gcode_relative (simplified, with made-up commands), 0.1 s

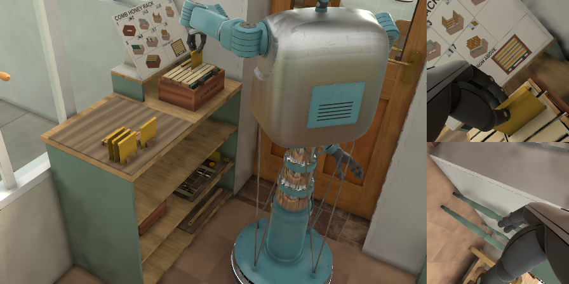R 60 -292 611, -85 -6 -52, 23 -93 -27, 96, tips 15 -12 123, 21 106 124, 4 106 125. L 633 278 1003, 1 4 -100, -70 -71 -3, 7, tips 15 -37 123, 24 -58 125, 6 -58 125. Base. Camera -1199 667 1822, 79 -21 -58, -24 -97 3

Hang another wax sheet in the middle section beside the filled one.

T2 G91 G1 X-1.2 Y-0.1 Z-11.9 A-0.1 B-0.2 C-0.3 S0.0
